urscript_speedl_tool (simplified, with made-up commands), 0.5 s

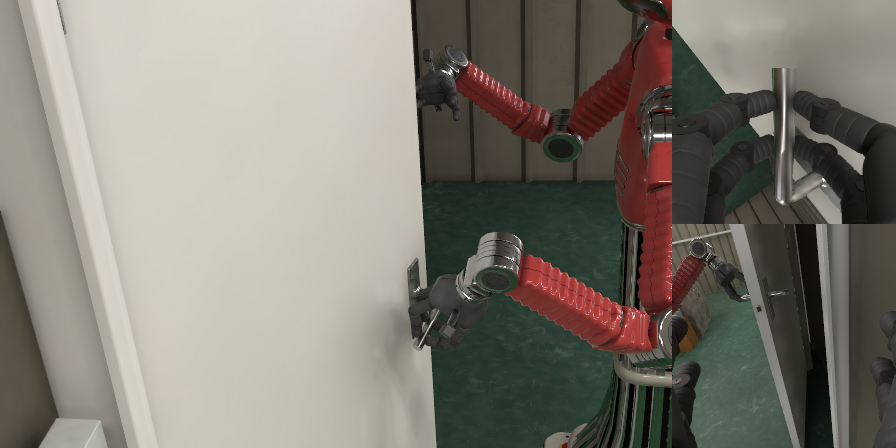R 106 891 2081, -32 7 -94, -93 16 33, 126, tips 18 -74 147, 18 74 147, -18 74 147, -18 -74 147. L 64 1025 1461, -46 78 43, -77 -59 23, 8, tips 18 12 146, 18 -12 145, -18 -11 146, -18 12 146. Camera 2028, -4 48 87, 100 9 0

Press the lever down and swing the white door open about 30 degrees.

right: speedl(in_tool([0.000, -0.001, 0.000, 0.00, 0.00, 0.00]), a=5)
right: rq_move(0)
right: set_thumb([0.000, 0.000, 0.000])
right: set_index([0.000, 0.000, 0.000])
right: set_middle([0.000, 0.000, 0.000])
right: set_ring([0.000, 0.000, 0.000])
left: speedl(in_tool([0.029, -0.135, -0.150, 0.06, 0.05, 0.43]), a=5)
left: rq_move(255)
left: set_thumb([0.000, 0.000, 0.000])
left: set_index([0.000, 0.000, 0.000])
left: set_middle([0.000, 0.000, 0.000])
left: set_ring([0.000, 0.000, 0.000])
